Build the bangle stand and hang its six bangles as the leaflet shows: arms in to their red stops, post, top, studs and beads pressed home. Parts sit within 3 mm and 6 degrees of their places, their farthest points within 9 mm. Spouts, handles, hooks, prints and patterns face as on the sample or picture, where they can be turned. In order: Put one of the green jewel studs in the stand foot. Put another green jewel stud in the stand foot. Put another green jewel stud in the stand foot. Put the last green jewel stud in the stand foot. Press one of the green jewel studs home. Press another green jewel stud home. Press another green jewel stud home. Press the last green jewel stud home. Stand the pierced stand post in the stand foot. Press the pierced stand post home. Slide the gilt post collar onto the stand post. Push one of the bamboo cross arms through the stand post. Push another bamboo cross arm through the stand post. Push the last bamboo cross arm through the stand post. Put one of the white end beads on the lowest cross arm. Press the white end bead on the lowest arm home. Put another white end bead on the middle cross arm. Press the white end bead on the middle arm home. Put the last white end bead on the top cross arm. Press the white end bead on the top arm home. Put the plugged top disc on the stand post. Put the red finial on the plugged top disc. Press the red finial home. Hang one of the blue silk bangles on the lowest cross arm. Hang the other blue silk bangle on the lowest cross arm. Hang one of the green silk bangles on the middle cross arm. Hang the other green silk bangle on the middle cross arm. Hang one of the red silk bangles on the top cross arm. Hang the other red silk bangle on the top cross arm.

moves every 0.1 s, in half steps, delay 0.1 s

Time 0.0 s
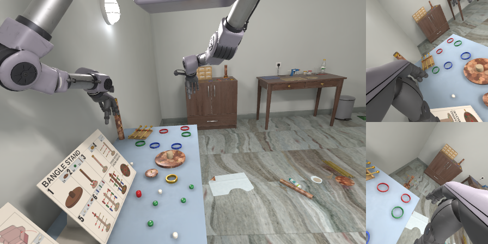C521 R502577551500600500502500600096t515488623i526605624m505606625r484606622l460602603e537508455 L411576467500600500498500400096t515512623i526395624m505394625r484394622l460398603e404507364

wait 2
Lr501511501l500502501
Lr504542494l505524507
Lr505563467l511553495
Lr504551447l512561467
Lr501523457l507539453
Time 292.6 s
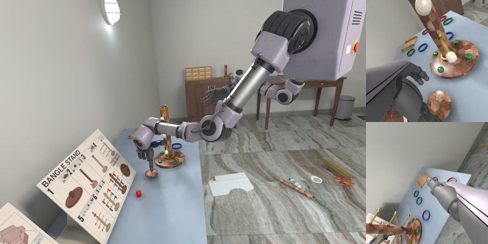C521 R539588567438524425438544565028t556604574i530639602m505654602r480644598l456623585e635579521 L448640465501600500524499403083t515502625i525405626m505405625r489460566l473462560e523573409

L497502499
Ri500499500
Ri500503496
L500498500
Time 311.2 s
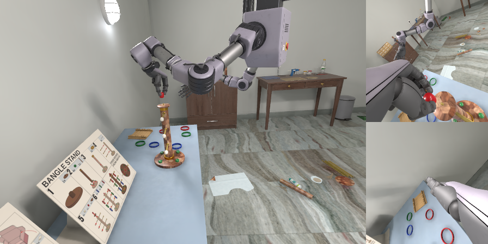C521 R499588638459524412424544548028t556604574i530640601m505654602r480644598l456623585e603579618 L468560502499600500448499414016t515471624i521441625m505438625r488457555l472460551e514535437

Ri500499500 L501514497500500496500
Ri500503496 L503518497500500494500
L503520497499500492500
L503522497498500494500
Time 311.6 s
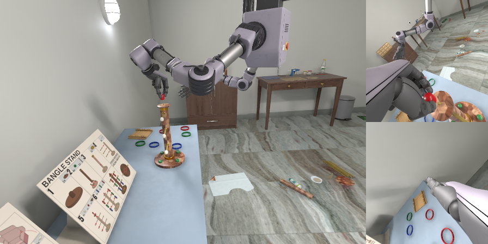C521 R499588638459524412424544548028t556604574i530640602m505654602r480644598l456623585e603579619 L468563501504600499448501414016t515471624i521441625m505438625r488457555l472460551e514537438

L502522499498500496500
L502520499
Ri500499500 L500516500
Ri500503496 L500514500
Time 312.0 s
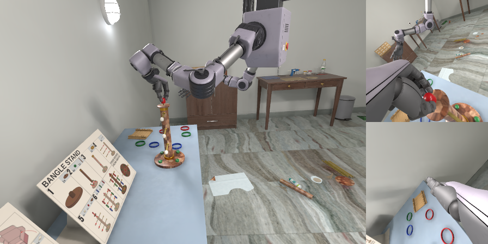C521 R499588638459524412424544548028t556604574i530640601m505654602r480644598l456623585e603579619 L469567501506600498448501414016t515471624i521441625m505438625r488457555l472460551e515540439

L500512500
L500508500
hold
hold
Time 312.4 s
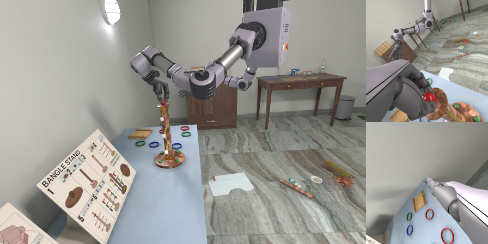C521 R498588638459524412424544548028t556604574i530640601m505654602r480644598l456623585e603579619 L469569501505600498448502414016t515471624i521441625m505439625r488457555l472460551e515541439

Ri500499500 Lt502488497i499509497m500504498
Ri500503496 Lt501496499i500503499m500501499
Lt500501500i500499500m500499500
hold
Li500499500m500499500
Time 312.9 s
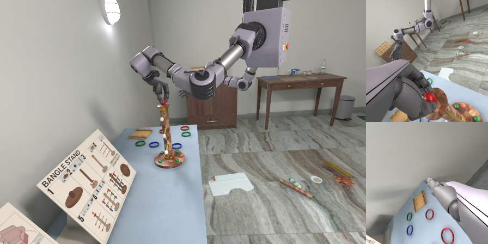C521 R499588638459524412424544548028t556604574i530640601m505654602r480644598l456623585e603579619 L469569501505600498448501414019t515473624i522440626m505437625r488457555l472460551e515541439

Lt500501500i500499500m500499500
Ri500499500 Lt500503500i500497500m500497500
Ri500503496 Lt500504500i500497500m500497500
Lt500502500i500497500m500497500r500501502l500501501
Lt500499500i500495500r500501505l500501504
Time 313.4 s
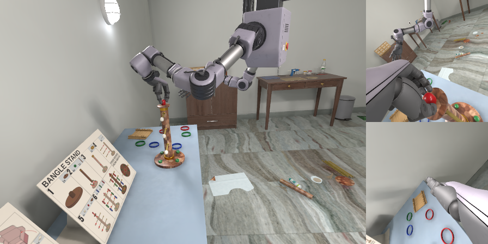C521 R499588638459524412424544548028t556604574i530640601m505654602r480644598l456623585e603579619 L469569501505600498448501414026t515476624i522436626m505434625r488457556l472460551e515541439

Lt500499500m500498500r500503506l501503505
Ri500499500 L500492500t500502500i501494500m500496500r500502506l501502506
Ri500503497 L500482500t500498500i500503500m500501500r500501506l500501506
L499470498501500502500t500495500i499506500m500504500
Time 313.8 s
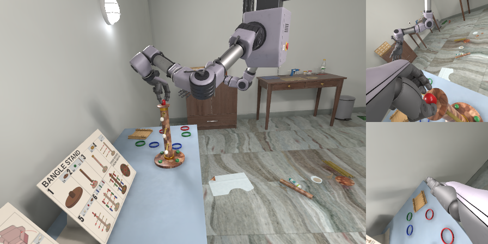C521 R499588638459524412424544548028t556604574i530639602m505654602r480644598l456623585e603579619 L469567501505600498448501414030t515476624i522431626m505431625r489460563l473463558e515540439

L499466498502500504500i499506500
Ri500500499 L497480499503500507500t500495500i499506500m500505500r500500501
Ri500500499 L498500501501500508500t500496500i499506500m500504500
Lt500496500i499506499m500505500
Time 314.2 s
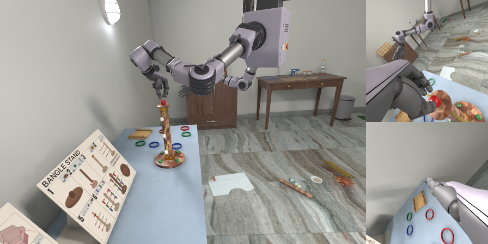C521 R499588638459524412424544548028t556604574i530640601m505654602r480644598l456623585e603579619 L468563501501600499448500414016t515469624i522440626m505438625r489460566l473462560e515535436

Ri500503496 L500504500501500502500t500496500i499507499m500505500
Lt500496500i499506500m500505500
Lt500496500m500505500
Lt500496500i500504500m500505500
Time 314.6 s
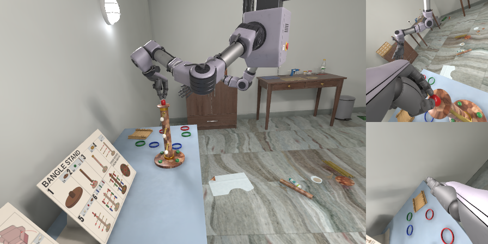C521 R499588638459524412424544548028t556604574i530640601m505654602r480644598l456623585e603579619 L468564501500600500448500414005t515465624i521447626m505444625r489460566l473462560e515535436

Lt500495500m500505500
Lt500495500m500505500
L501500502t500495500m500503500
Lt500497499i500502499m500501499
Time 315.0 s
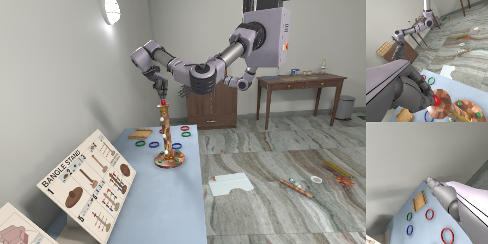C521 R499588638459524412424544548028t556604574i530640601m505654602r480644598l456623585e603579619 L468564501500600500448500414000t515460625i521449626m505449625r489460566l473462560e515535436

Lt501492497i500505498m500504498r500500499l500500498
Lt501495498i500503499m500502499r500500497l500500497
hold
L500502500r500500497l500500498
L500504500r500499498l500499498
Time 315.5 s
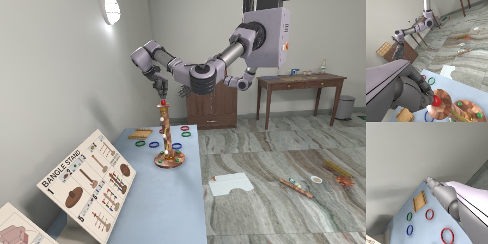C521 R499588638459524412424544548028t556604574i530640601m505654602r480644598l456623585e603579619 L468564501500600500448500414000t515459624i521449626m505450625r489460563l473462557e515535436

L502510499r500499498
L502518499500498500500
L502524499
L506530498t501492498i499506498m500502500
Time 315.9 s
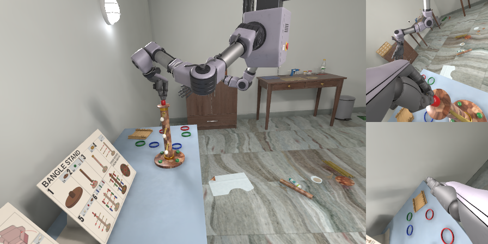C521 R498588638459524412424544548028t556604574i530640601m505654602r480644598l456623585e603579619 L468566501500600500449500414000t515460624i521449625m505451624r489459561l473461555e516535435

L508534499
L508538499
Ri500499500 L508540499
Ri500503496
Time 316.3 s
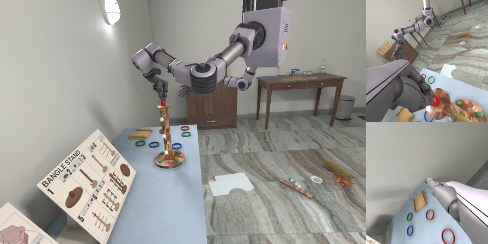C521 R498588638459524412424543548028t556604574i530640601m505654602r480644598l456623585e603578619 L468566501499600500449499414000t514460625i521449626m505452623r489459561l473461555e517535434

L507530497
L504514498
L502500499
L500486500
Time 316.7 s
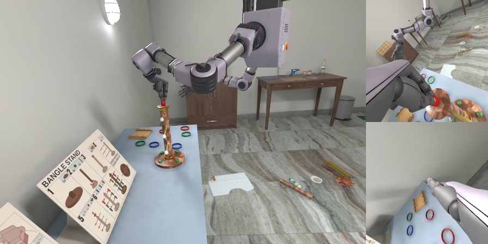C521 R498589638459524412424544548028t556604574i530640601m505654602r480644598l456623585e603579619 L468566501499600500449499414000t514460625i521449626m505452624r489459561l473461555e516535435

Ri500499500 L498482501t501493498
Ri500503496 L498488501i500503499m500502499
L500496500t501492497i500504498
Lt501491497
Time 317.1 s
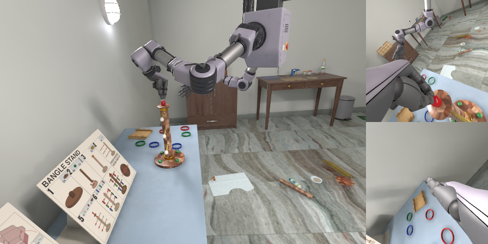C521 R498588638459524412424544548028t556604574i530639602m505654602r480644598l456623585e603579619 L468564501500600500449500414000t515459624i521449626m505451625r489459561l473461555e515534435

Lt501490497i500505498m500503498r500500499l500500499
Lt502487495i499507497m500505497r500499498
Ri500499500 L498500501500498500500t502491497i500504499m500501499r500500499
Ri500503496 L495496504500494500500t500511501i501486502m500483503r500500502l500500501
L490492507500486500500t500535502i503465502m500467503r500501505l500501504
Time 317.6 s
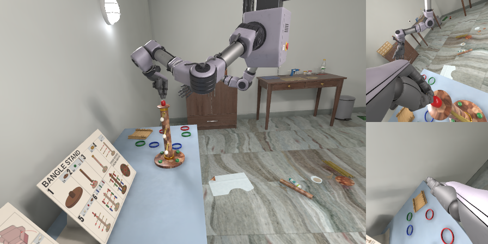C521 R499588638459524412424544548027t556604574i530639602m505654602r480644598l456623585e603579619 L468563501500600500450500413000t515457624i521448626m505450625r488459560l473461554e515534435

L483488511500476500500t500544500i504462500m500458500r500501505l500501505
L476484515500470500500t500535499m500470499r500501504
L475484517500466500500i502484497m500482498
Ri500499500 L475486519501464502500m500493499
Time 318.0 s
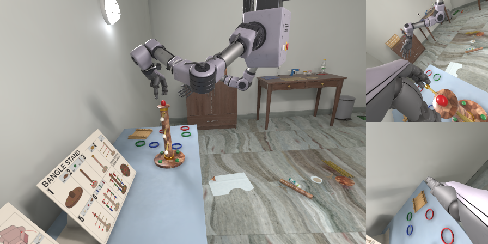C521 R499588638459524412424544548028t556604574i530641600m505654602r480644598l456623585e603579619 L464560504500600500466500406076t515499625i524410626m505408626r489460565l473462559e515534436

Ri500503496 L475488519501462502500
L475488517500464500500i500499500
L473490518500464500500
L473492518501464502500
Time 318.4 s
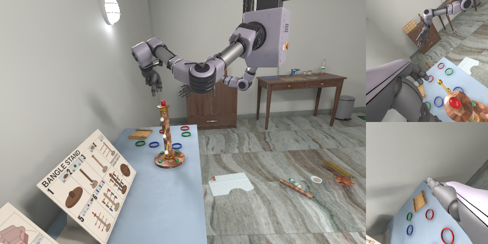C521 R499588638459524412424544548028t556604574i530640601m505654602r480644598l456623585e603579619 L458558508500600500494500400085t515503624i525404625m505404625r489460566l473462559e514535437

Ri500499500 L475492517501464502500
Ri500503497 L475494519500464500500
L475496519500464500500
L475496519501464502500
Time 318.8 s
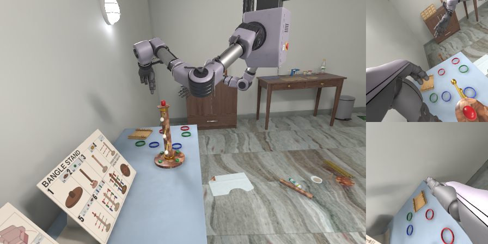C521 R499588638459524412424544548028t556604574i530640601m505654602r480644598l456623585e603579619 L453556512500600500521500402085t515503624i525404625m505404625r489460566l473462559e513541442

Ri500500499 L475496517501464502500
Ri500500499 L475498517500464500500
L475498517500464500500
Ri500503496 L475498517500464500500
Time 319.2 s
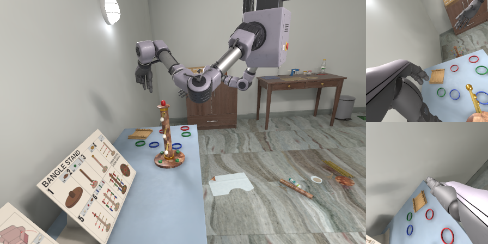C521 R499588638459524412424544548028t556604574i530640601m505654602r480644598l456623585e603579619 L447555515500600500547500412085t515503624i525404625m505404625r489460566l473462559e512549451

L475498517498466501500
L474500520498464501500
L474500520498464501500
L475500517498466501500
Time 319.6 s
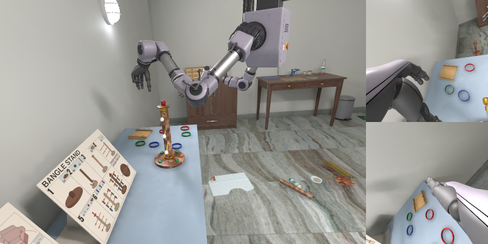C521 R499588638459524412424544548028t556604574i530640601m505654602r480644598l456623585e603579619 L442555519500600500569500427085t515503624i525404625m505404625r489460566l473462559e510557467

L477500516498466501500
L480498515498470501500
L487500510500480500500
L492500506500490500500
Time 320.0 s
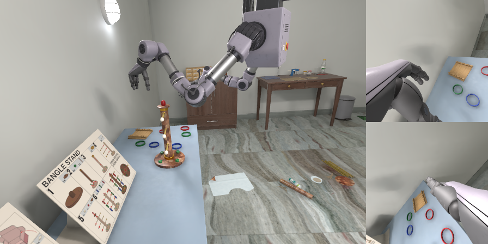C521 R499588638459524412424544548028t556604574i530640601m505654602r480644598l456623585e603579619 L437555523500600500584500445085t515503624i525404625m505404625r489460566l473462559e509561480

L496500502498496501500
hold
hold
hold
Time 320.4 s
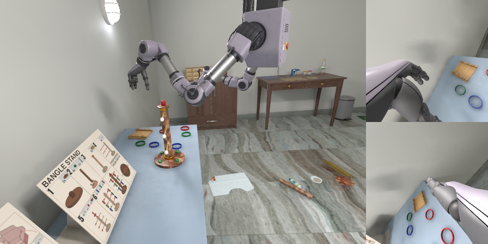C521 R499588638459524412424544548028t556604574i530640601m505654602r480644598l456623585e603579619 L436555523500600500585500448085t515503624i525404625m505404625r489460566l473462560e509561482

B498500496
B493500484
B486500466
B479499449
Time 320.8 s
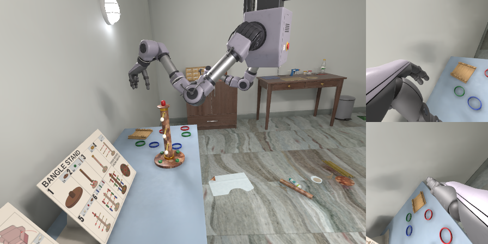C521 R505588642455524414426543551028t556604574i530640601m505654602r480644598l456623585e609579617 L438554530500600500583500444085t515503624i525404625m505404625r489460566l473462560e509561485

B475499440
Ri500499500 B475499441
Ri500503496 L499500498 B478500448
B484500461
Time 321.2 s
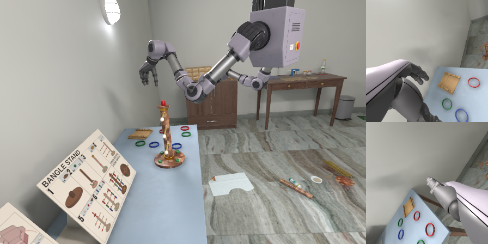C521 R535589653440524423436544563027t556604574i530638603m505654602r480644598l456623585e632579610 L449555554500600500572500430085t515503624i525404625m505404625r489460566l473462560e511561498

B492500479
hold
hold
Ri500499500
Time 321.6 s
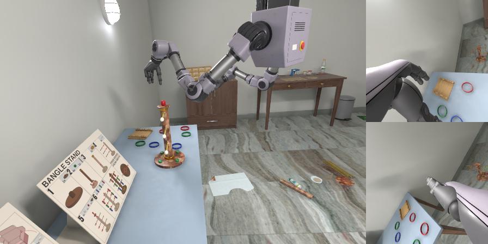C521 R541588654438524426438543566028t556604574i530640601m505654602r480644598l456623585e636579608 L451555558500600500569500428085t515503624i525404625m505404625r489460566l473462559e511561500

Ri500503496
hold
hold
L502502499500494500500
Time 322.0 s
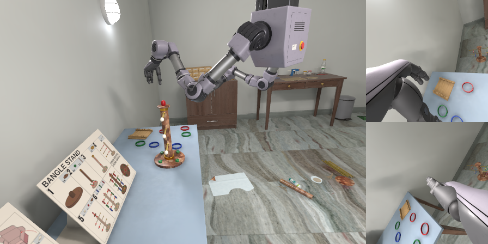C521 R541588654438524425438544565028t556604574i530640601m505654602r480644598l456623585e636579609 L451555558500600500569500428085t515503624i525404625m505404625r489460566l473462559e511561500

L504506498500488500500
Ri500499500 L509512501500478500500
Ri500503496 L511514500500470500500
L514518503500466500500
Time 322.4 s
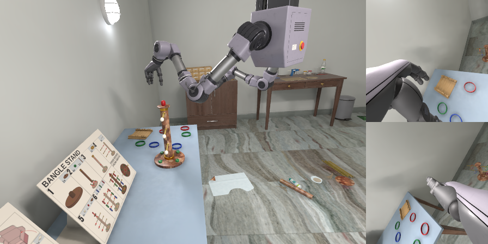C521 R541588654438524425438544566027t556604574i530639603m505654602r480644598l456623585e636579609 L453557558500600500579500439085t515503624i525404625m505404625r489460566l473462559e515565504

L516522502500462500500
L519524505500462500500
L522526506498462501500
Ri500499500 L522528506497462499500
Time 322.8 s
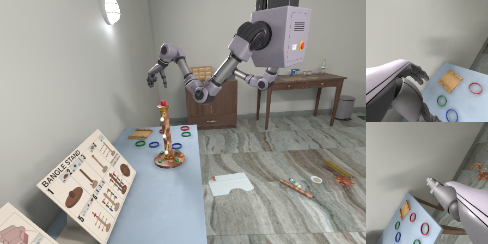C521 R541588654438524425438544566028t556604574i530641600m505654602r480644598l456623585e636579608 L456562559500600500593500463085t515503624i525404625m505404625r489460566l473462559e524570514

Ri500503496 L523528508499462498500
L523530508500460500500
L525534509498462501500
L525536509498462501500
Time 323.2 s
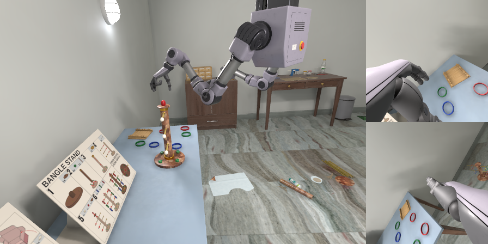C521 R541588654438524425438544566028t556604574i530640601m505654602r480644598l456623585e636579609 L461568561500600500600500491085t515503624i525404625m505404625r489460566l473462559e535574523

Ri500499500 L525536509498462501500
Ri500503497 L525538509500462500500
L526540506500462500500
L526544504500462500500
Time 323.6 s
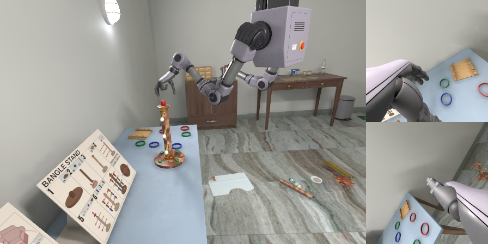C521 R541588654438524425438544566029t556604574i530641600m505654602r480644598l456623585e636579608 L467576562500600500598500520085t515503624i525404625m505404625r489460566l473462559e545576530

Ri500500499 L524544505500462500500
Ri500500499 L523546503499462498500
L522548500499464498500
Ri500503496 L521552498500462500500
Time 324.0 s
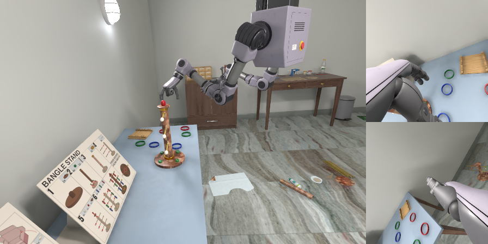C521 R541588654438524425438544566028t556604574i530640601m505654602r480644598l456623585e636579608 L472586563500600500589500546085t515503624i525404625m505404625r489460566l473462560e552577533

L522556495500462500500
L518556492500462500500
L517558489500462500500
L513560486500462500500
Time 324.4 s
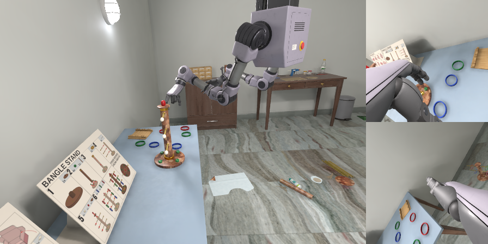C521 R541588654438524425438544566028t556604574i530640601m505654602r480644598l456623585e636579608 L476598561500600500572500570085t515503624i525404625m505404625r489460566l473462560e555578532

L512562482500462500500
L508564477500462500500
L506568474499462498500
L504570468500462500500
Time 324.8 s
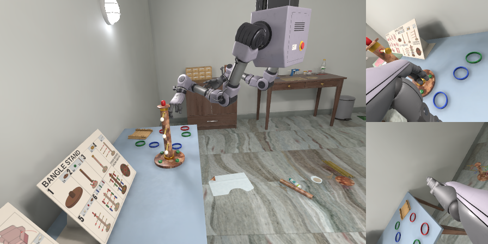C521 R541588654438524425438544566028t556604574i530640601m505654602r480644598l456623585e636579608 L478613557500600500549500587085t515503624i525404625m505404625r489460566l473462560e554579530

L500572465500462500500
L497576458500462500500
L491578454500462500500
L490576450500464500500
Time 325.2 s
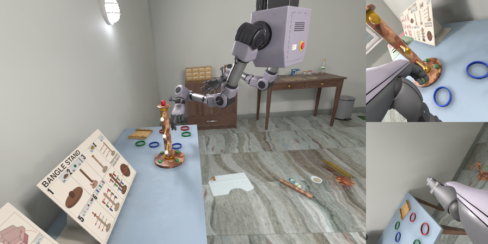C521 R541588654438524426438544566028t556604574i530640601m505654602r480644598l456623585e636579608 L478629548500600500522500597085t515503624i525404625m505404625r489460566l473462560e550580525

L488570451500466500500
L488554462500474500500
L492536475500484500500
L495516489
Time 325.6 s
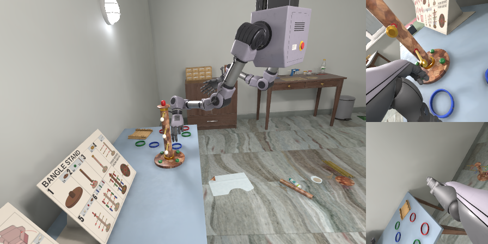C521 R541588654438524426438544566028t556604574i530640601m505654602r480644598l456623585e636579608 L475641539500600500503500600085t515503624i525404625m505404625r489460566l473462560e544579522

L501506497500498500500
Ri500499500
Ri500503496 L500500500
hold
